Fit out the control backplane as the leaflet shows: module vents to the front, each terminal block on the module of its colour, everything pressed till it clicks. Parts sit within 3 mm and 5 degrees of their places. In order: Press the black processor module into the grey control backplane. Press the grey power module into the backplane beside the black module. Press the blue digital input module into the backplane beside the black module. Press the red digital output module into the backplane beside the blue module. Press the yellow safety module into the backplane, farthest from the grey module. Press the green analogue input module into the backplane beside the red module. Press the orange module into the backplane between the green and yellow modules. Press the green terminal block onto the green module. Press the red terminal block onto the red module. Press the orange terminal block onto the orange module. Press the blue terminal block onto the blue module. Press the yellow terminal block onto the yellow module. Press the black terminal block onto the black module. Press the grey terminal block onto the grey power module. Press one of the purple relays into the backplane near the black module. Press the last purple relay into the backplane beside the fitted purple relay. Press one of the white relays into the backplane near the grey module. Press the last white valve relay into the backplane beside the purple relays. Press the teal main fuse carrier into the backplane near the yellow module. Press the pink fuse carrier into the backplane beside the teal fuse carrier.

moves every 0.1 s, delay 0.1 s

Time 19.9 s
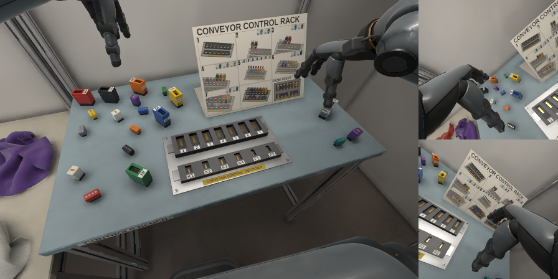C552 R564572347500600499479501598096t517487622i529606624m506607625r482607621e626544254 L454545347500600500520500402096t517513622i529394623m506393625r482393621e389532274

hold
B505500500
B517500500
B532500500
B544500500
B552500500
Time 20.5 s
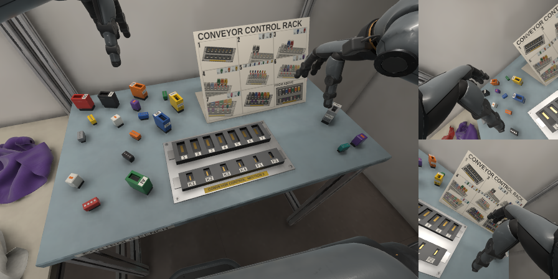C552 R564571347499600500479500598096t517487622i529606624m506607625r482607621e626544254 L454544348500600501520501402096t517513622i529394623m506393625r482393621e389532273

B553500500
B548500501
B537500501
B522500500
hold
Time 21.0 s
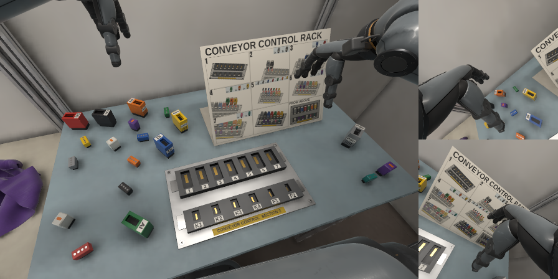C552 R564572346500600499479501598096t517487622i529606623m506607625r482607621e626544253 L454545347500600499519499402096t517513622i529394623m506393625r482393621e389532273

hold
hold
hold
hold
hold
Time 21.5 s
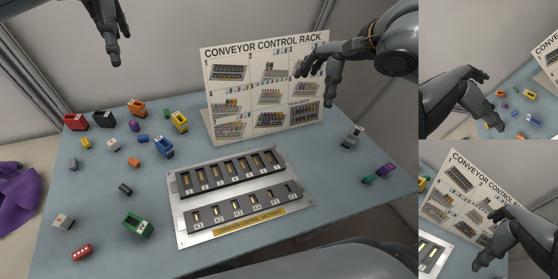C552 R564572347500600499479500598096t517487622i529606623m506607625r482607621e626544254 L454545347500600500519500402096t517513622i529394623m506393625r482393621e389532274

hold
hold
hold
hold
hold
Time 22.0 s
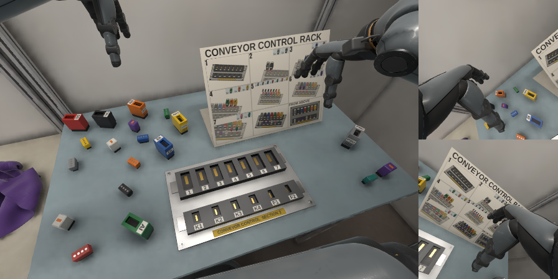C552 R564571347500600499479500598096t517487622i529606623m506607625r482607621e626544255 L454545347500600500519500402096t517513622i529394623m506393625r482393621e389532274

Lr500505501
Lr502527499
Lr505559478
Lr504558453
Lr502534450
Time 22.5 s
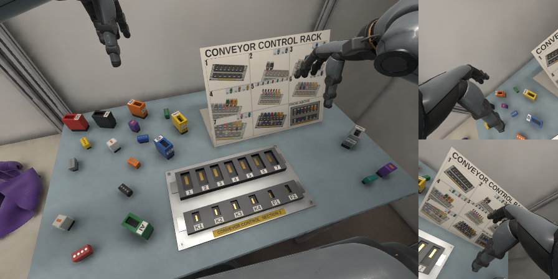C552 R564572347500600499479500598096t517487622i529606623m506607625r482607621e626544255 L454545347500600500520500402096t517513622i529394623m506393625r486441610e389532274

hold
Lr500500490
Lr500500496
hold
Rr500495501
Rr502473499
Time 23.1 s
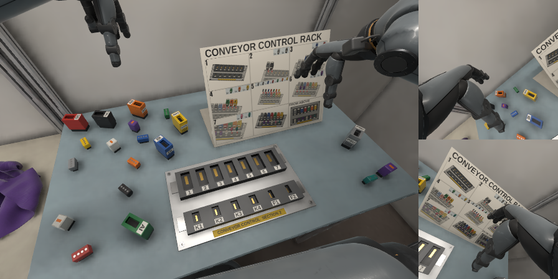C552 R564572347500600499479501598096t517487622i529606623m506607625r482607621e626544255 L454545347500600500519500402096t517513622i529394623m506393625r487460567e389532274

Rr505441478
Rr504442453
Rr502467449
hold
Rr500499491
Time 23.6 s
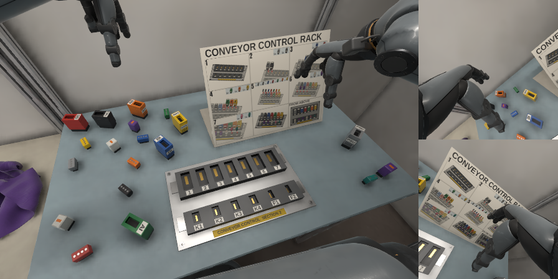C552 R564572347500600499479501598096t517487622i529606623m506607625r487540578e626544254 L454545347500600500519500402096t517513622i529394623m506393625r487460567e389532274

Rr500500497
R503502500t500504501i500496501m500496500 L498502502500502500500t500496501i500504501m500504500
R511507500500502500500t500510502i499491501m500490500 L495506508500506501500t500490502i499509501m500510500
R522513499500504500500t500510501m500488500 L490512515500510502500t500490501m500512500
R535520499500507500500t500507501i500495500m500495500 L485519522500516503500t500493501i500505500m500505500
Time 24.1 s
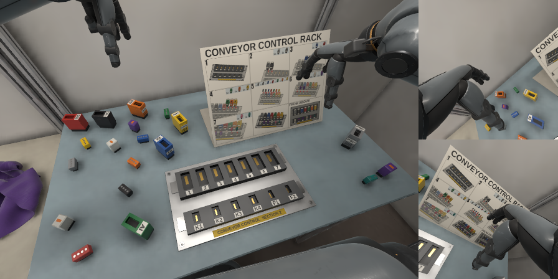C552 R568574347499600499481500598089t517494623i528599625m506600625r487540567e626547252 L453547350499600500513500401089t517506623i528401625m506400625r487460566e388534274

R544526500500512500500t500505500i500495500m500495500 L481525526500521504500t500495500i500505500m500505500
R549529500500517499500t500508501i500495501m500496500r500500499e500516476 L478528528500525505500t500492501i500505501m500504500
R550530499500521499500t500500499i500499500m500499500r500499500e499510477 L476529527501526505500t499500500i500501500m500501500
R550530499500526499500t500505500i500497500m500497500r500499500e499507481 L476530524502527504500t500495500i500503500m500503500
R548528499501528499500t500498500i500500499m500499500r500500501e499504486 L476531520502527504500t500502499i500500499m500501500
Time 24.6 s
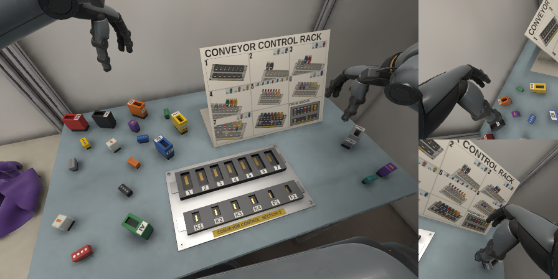C552 R590587346499600499506501600074t517503624i528593625m506593625r487540566e626555241 L443559363492600501476499403074t517498624i528407625m506407625r487460566e385541272

R544526499501529499500m500499500e499503494 L477530517502527504500m500501500
R538523499500528499500m500501500e500500499 L478529515503527504500i500499500m500499500
R532519500500526500500i500501500 L477530511504526504500t500501500
R526515500500522500500 L477531508504526504500
R517509500501516499500 L477530505504527503500
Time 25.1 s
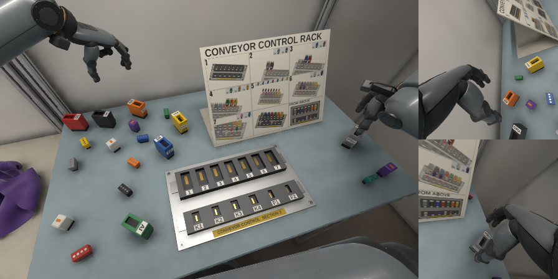C552 R612600346499600500555501583076t517501624i528593624m506593625r487540567e626556238 L430575372488599512431500427076t517499623i528407625m506407625r487460566e384548270

R510506500500510499500 L478530501504527503500
L478529498504527503500
R501500500 L478529495504527502500
L478530492505527501500
L479529490505526501500
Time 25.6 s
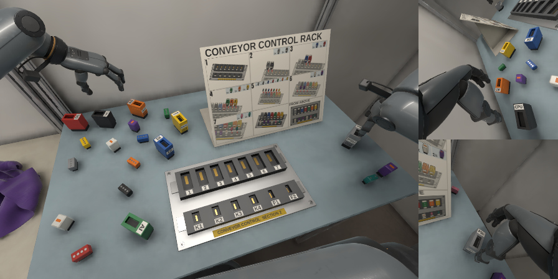C552 R617603346500600500568500573076t517501624i528593624m506593625r487540567e626556240 L417593373494596527403500475076t517499623i528407625m506407625r487460566e384558269

L481526488504523501500
L485522489503519500500
L489515491502514500500e501502501
L494509494501509500500
L497504497
